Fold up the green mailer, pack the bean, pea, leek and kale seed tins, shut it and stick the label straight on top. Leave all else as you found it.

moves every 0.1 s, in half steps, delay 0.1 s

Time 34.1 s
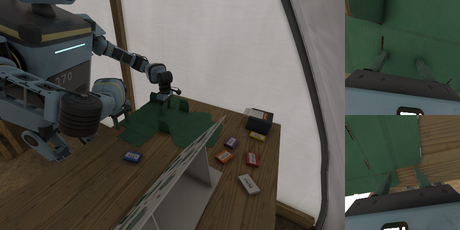C534 R432627411501600501451501413060e438559335 L489634461501600499452500412079e442579523

R477544498
R501534511
R511518517
R514504520
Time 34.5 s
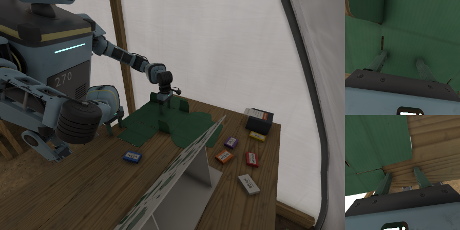C534 R425635410500600500451500413060e436564336 L489634461501600500452500412079e442579523

R510500515
R507494510
R510484511
R511472513
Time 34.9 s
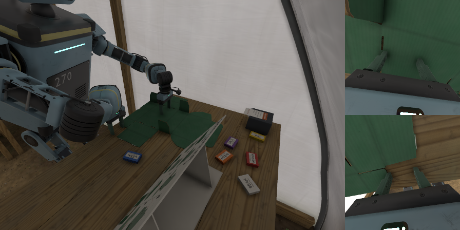C534 R426635412499600499451499413058e437564338 L489634461501600500452500412079e442579523

R513460518
R518452527
R526450539e519470529
R534452550e520470541
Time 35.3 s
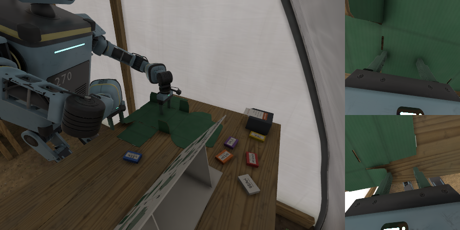C534 R427627414499600499451499413057e439560339 L489634462501600500451500413079e442579523

R540466563e517480552
R545484569
R543500570
R539510566
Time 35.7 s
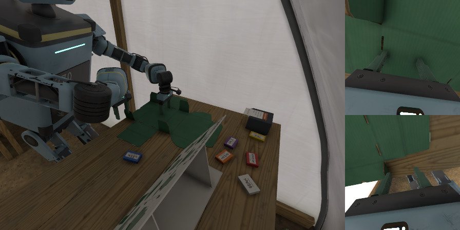C534 R434619426500600500451500413060e442555350 L489634462501600500451500413079e442579523

R535526558
R532540551
R526550539
R519552529
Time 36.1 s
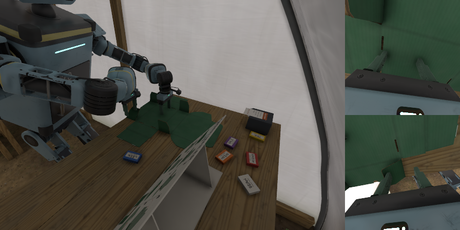C534 R441624438500600500451500413060e442559362 L489634462501600500451500413079e442579523

R511542517e493514521
R504530509500498500500
R492512511500484500500
R477504516500470500500
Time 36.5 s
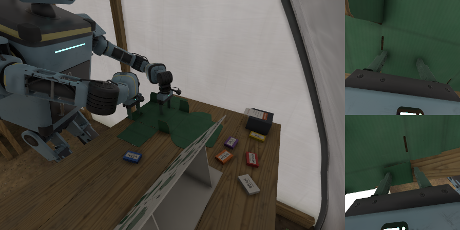C534 R444632442500600500451500413060e440562367 L489634462501600500451500413079e442579523

R461500524501460502500
R462498523499458503500
R469494520499460503500
R469492520498462501500
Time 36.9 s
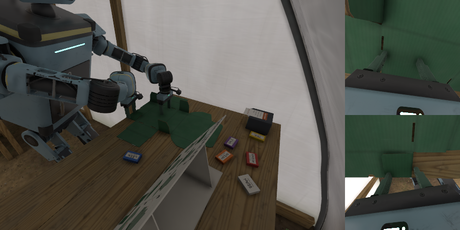C534 R437632446500600500475500403060e440562371 L489634462501600500451500413079e442579523

R469492520500462500500
R469492520501462502500e502486521
R472492516501462502500
R474492515500464500500
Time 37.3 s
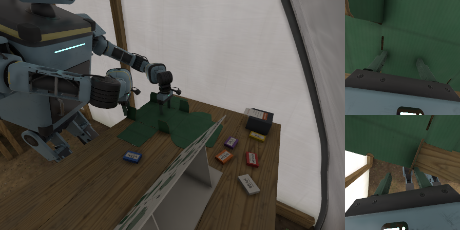C534 R430630450500600500503500400061e440560375 L489634462501600500451500413079e442579523

R485496510500478500500
hold
hold
hold
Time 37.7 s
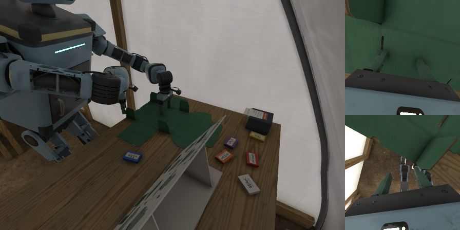C534 R426629452500600500520500402060e440559378 L489634462501600500451500413079e442579523

hold
hold
hold
R494498501498484501500
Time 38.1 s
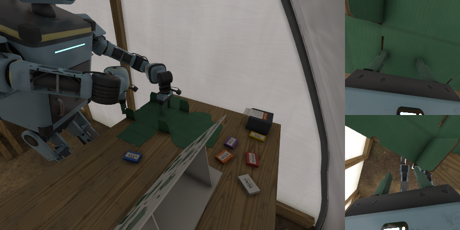C534 R426629452500600500520500402060e440559378 L489634462501600500451500413079e442579523

R487494502498468501500
R487494500500462500500
R492496497500464500500
R495496494500462500500
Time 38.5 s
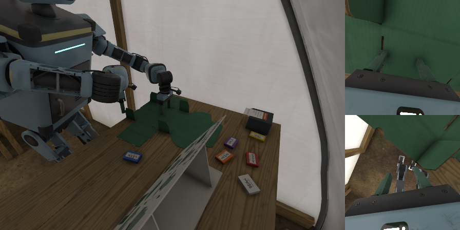C534 R424628452500600500538500407060e440557378 L489634462501600500451500413079e442579523

R495496494501462502500
R496496493501462502500e505484497
R496496493500462500500
R496494493500462500500
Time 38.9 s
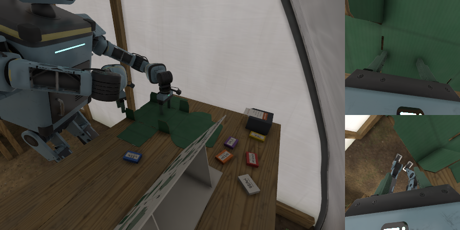C534 R422627450500600500562500422060e441555378 L489634462501600500451500413079e442579523

R496494491498462501500
R496496491498462501500
R496496493500464500500
R500498496501478502500
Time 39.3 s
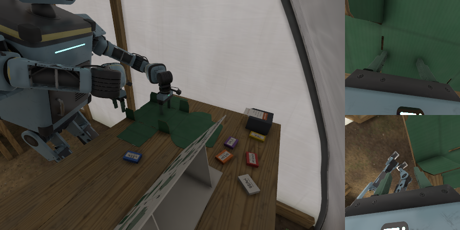C534 R421625448500600500582500443060e442552377 L489634462501600500451500413079e442579523

hold
hold
R513502494 L493536504
R525502488 L493538504
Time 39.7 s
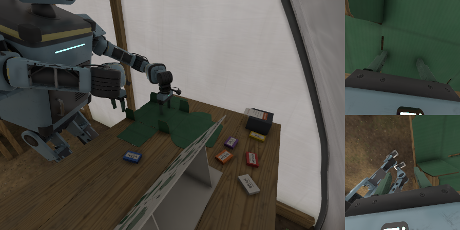C534 R420625448500600500587500451060e442552376 L489634462501600500451500413079e442579523

R525498488
R519492493
R522488491501502502500
R525486488503502505500
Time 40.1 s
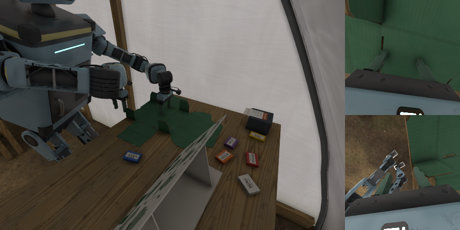C534 R423624446499600500587501451059e443551373 L489634462501600499451500413079e442579523

R529484486503500505500
R532484484503500505500
R536482482503500505500
R543482479502502504500e505482469
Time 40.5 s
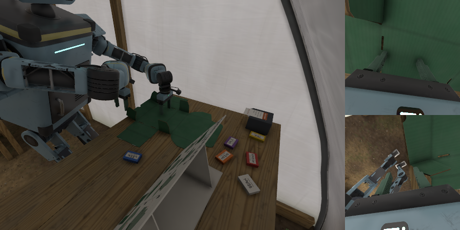C534 R427619444493600504587507451058e444549367 L489634462501600499452500413079e442579523

R551486473502502504500
R558492469
R564504466498500496500
R565516465493500490500
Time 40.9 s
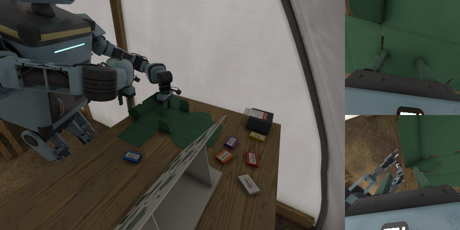C534 R435615440491599505587510451059e445547361 L489634462501600499452500413079e442579523

R560532468488500479500
R549540473484500472500
R531532482481500471500
R520520490480502469500e502482539
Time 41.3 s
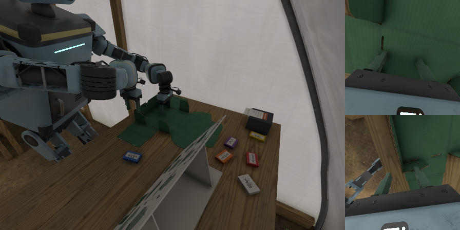C534 R447618433506600497587493451061e445544360 L489634462501600500452500413079e442579523

R528510484481502471500e500476536
R538496486485500474500
R545492518490500485500
R545500551498500496500
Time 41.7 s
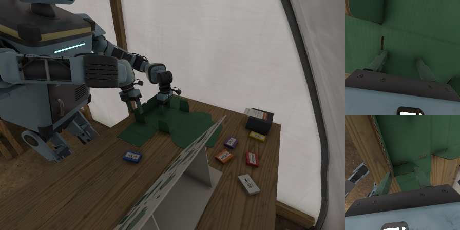C534 R451619431527595485583469453061e445540368 L489634462501600500452500413079e442579523

R540520558508500512500
R531538545516500523500
R520550523519502529500
R514552511520502531500
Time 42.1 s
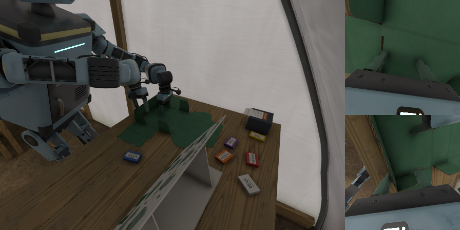C534 R458624441517598490585480452061e443547374 L489634462501600499452500413079e442579523

R511548504520500531500
R506544499517500525500
R503538496510500515500
R504534496504500507500e498518496
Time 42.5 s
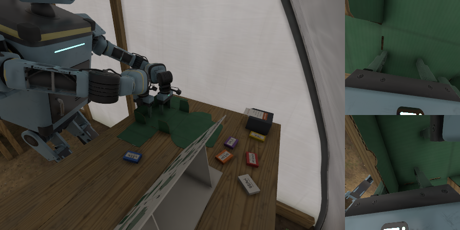C534 R459632442498600501587502451061e442555370 L489634462501600499452500413079e442579523

R504530496e498510501
R504530494
R504530494
hold
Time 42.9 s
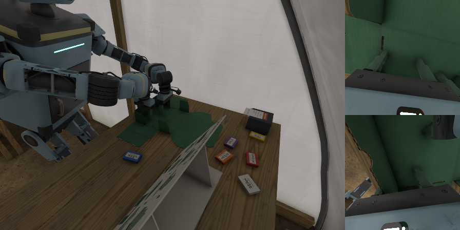C534 R459634442497600502587504451060e442556370 L489634462501600499452500413079e442579523

R504530494
hold
L493532504502504504500
L496502502501516502500
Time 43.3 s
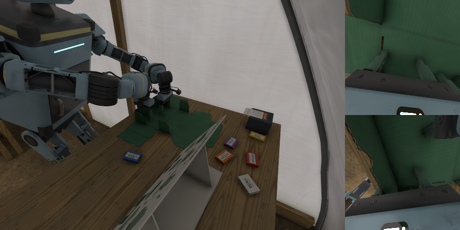C534 R459634442498600502587502451060e442556370 L489634462501600499452500413079e442579523

L500468500500530500500
L508446498499536498500
L510450497500538500500
L513470496501538502500
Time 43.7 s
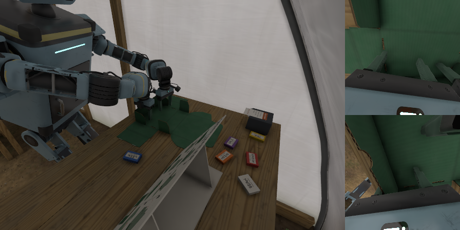C534 R459634442498600501587502451059e442556370 L489626461502600499434500425080e443576524

L519480493501536502500
L522488491501536502500
L526492489500536500500
L530496488500536500500
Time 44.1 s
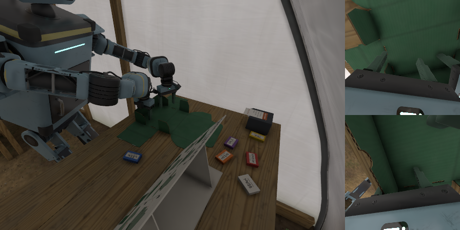C534 R459634442498600501587502451059e442556370 L492621460501600499416500445080e447572523

L530496488500538500500
L530498489503536501500
L530498489503536501500
L530498488500536500500
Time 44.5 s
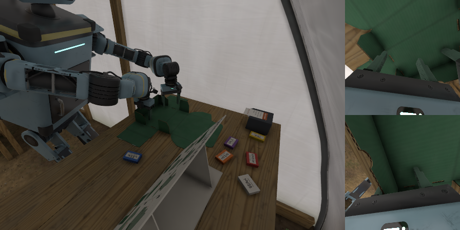C534 R459634442498600501587502451059e442556370 L499620457500600500404500474080e451569517

L530498488500536500500
L530500489500536500500
L530502492500536500500
L529506495501536502500
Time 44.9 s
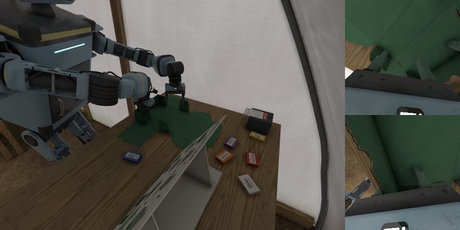C534 R459634442498600501587502451059e442556370 L504619455501600499400500497080e453568514

L530508497501536502500
L529512499500536500500
L528514502500536500500
L527514505500538500500
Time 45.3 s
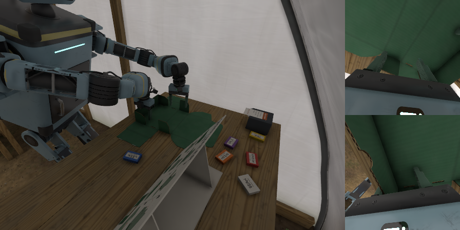C534 R459634442498600501587502451059e442556370 L509620454500600500403500524080e456566510

L528516506500536500500
L533520522500526500500
L536520536502516499500
L529516532500508500500e503492505
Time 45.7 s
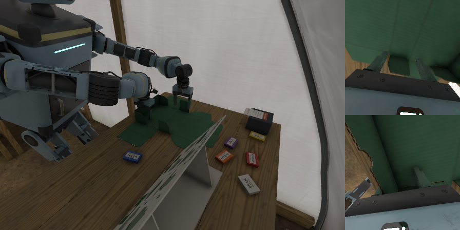C534 R459634442498600501587502451059e442556370 L515623458500600500411500546080e457565508

L518510518500504500500
L510506506
hold
L504506503
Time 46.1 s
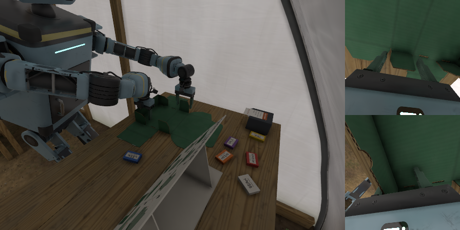C534 R459634442498600501587502451059e442556370 L517624461500600500412500548080e457564508

hold
hold
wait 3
L506506499
hold
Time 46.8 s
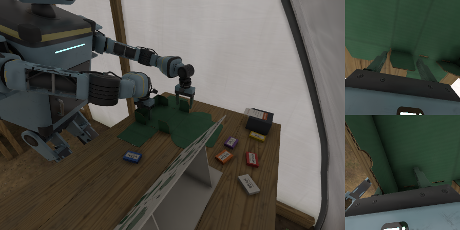C534 R459634442498600501587502451059e442556370 L517624461500600500412500548080e457564508

hold
L504504500
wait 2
L500504504
L495504509
L493502512
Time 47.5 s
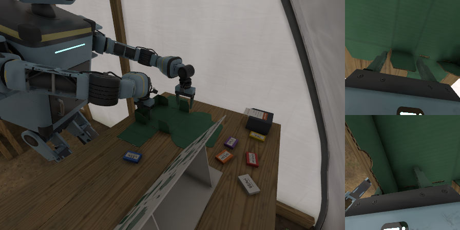C534 R459634442498600501587502451059e442556370 L518625462500600500412500548080e457564508

L495500507
L496494504
L492492506
L489488510
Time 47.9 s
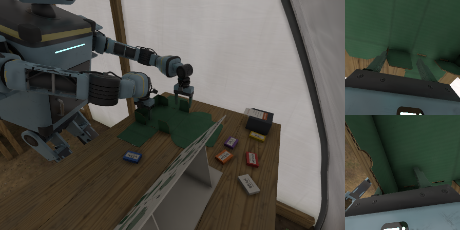C534 R459634442498600501587502451059e442556370 L516624463501600500412501548081e456564511

L486486512
L481484516
L474484520
L463486525
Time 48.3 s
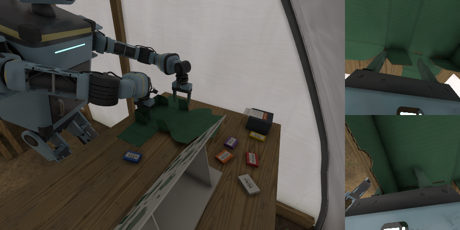C534 R459634442498600501587502451059e442556370 L513619465502600499413502548082e455563516

L456490528
L449498532
L443506535
L440516536
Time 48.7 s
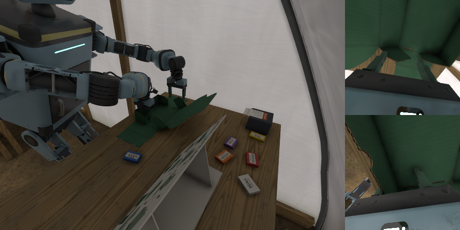C534 R459634442498600501587502451059e442556370 L505615469503600499412503548081e450562525

L443526537
L457532526502500508500
L478530509
L487524491
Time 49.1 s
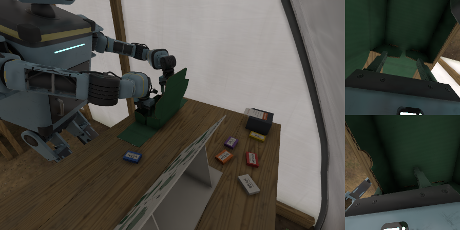C534 R459634442498600501587502451060e442556370 L493616476503600499412503548079e443563535

L484524477
L483530479
L488538490
L494540496
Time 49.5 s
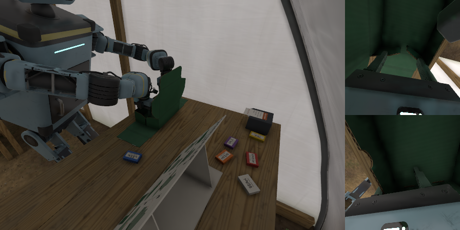C534 R459634442498600501587502451059e442556370 L490617473502600500412501548079e444564534

hold
L497538499
hold
R502528495
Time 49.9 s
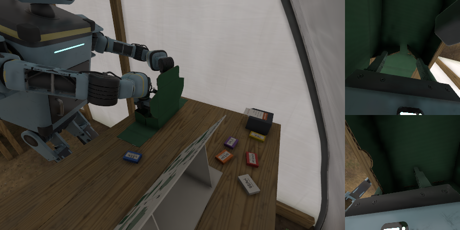C534 R459634442498600502587502451059e442556370 L490617473501600501413500548078e444564533

R503496496502500504500
R502452499501500502500
R503406501500500500500e513444485
R499388498e512432483
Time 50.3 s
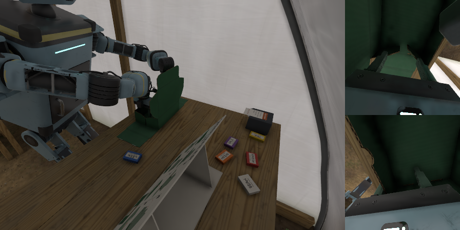C534 R459630441498600501587502451060e443554369 L490617472500600501413500548078e444564533

R497414486499510503500e508448476
R496448473499524503500e506468466
R494476465499534503500e503484461 Le496506502
R492490461501536502500
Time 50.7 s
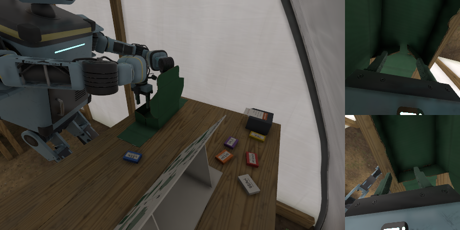C534 R458612438499600501583502444060e445543363 L490617472500600500413500548079e444564533

R493496459500538500500
R491498455498538501500
R491498455498538501500
R491500455498538501500
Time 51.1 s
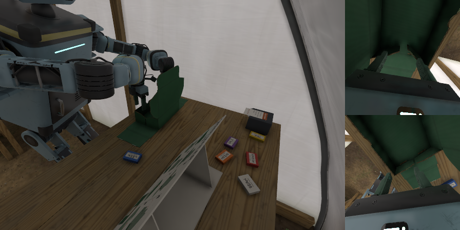C534 R456609429499600502564502423060e445541354 L490617472500600500413500548079e444563534

R491500455499538503500
R491500455499538503500e491492455
R491500455498538501500
R490500456498538501500
